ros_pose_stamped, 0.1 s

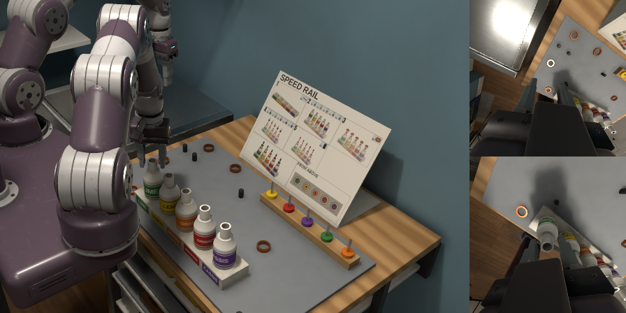R 359 155 1007, 0 0 -100, 76 -65 0, 43. L 503 338 1133, -1 0 -100, 33 -94 0, 43. Base. Camera -188 -831 1806, 53 63 -57, 78 -62 4
right_pose: {position: {x: 0.3593, y: 0.1551, z: 1.0073}, orientation: {x: 0.909, y: 0.417, z: 0.000, w: 0.002}}
right_gripper: {position: 0.0426}
left_pose: {position: {x: 0.5035, y: 0.3382, z: 1.1325}, orientation: {x: 0.986, y: 0.167, z: -0.003, w: 0.001}}
left_gripper: {position: 0.0432}
base: {forward: 0.0000, left: 0.0000, turn_left: 0.000}

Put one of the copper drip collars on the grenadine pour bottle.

right_pose: {position: {x: 0.3576, y: 0.1572, z: 1.0354}, orientation: {x: 0.907, y: 0.421, z: 0.000, w: 0.003}}
left_pose: {position: {x: 0.4785, y: 0.3618, z: 1.1333}, orientation: {x: 0.979, y: 0.202, z: -0.002, w: -0.003}}
base: {forward: 0.0001, left: 0.0001, turn_left: 0.000}
